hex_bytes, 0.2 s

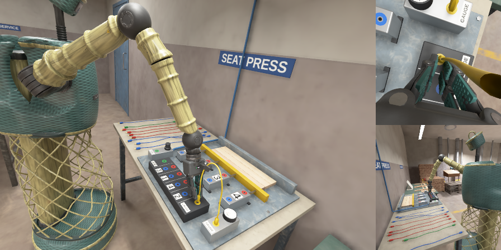R 100 556 615, 17 94 -28, -85 0 -53, 14. Base. Camera 649, 5 38 92, 99 -12 0

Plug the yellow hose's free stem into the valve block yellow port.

7E97FE84B800800800FED800800800
